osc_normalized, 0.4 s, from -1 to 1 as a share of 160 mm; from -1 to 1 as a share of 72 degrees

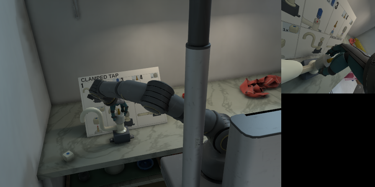R 428 312 134, 0 0 -100, 64 -77 0, 46, tips 12 8 105, 21 67 105, 5 67 106. Base. Camera -541 378 742, 87 -16 -46, -20 -98 -6

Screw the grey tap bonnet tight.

[-0.007, 0.000, -0.010, -0.007, 0.004, 0.661, -0.27, 0.001, 0.010, 0.000, 0.000, 0.000, 0.000, 0.006, -0.004, 0.000, 0.000, 0.000, 0.000]
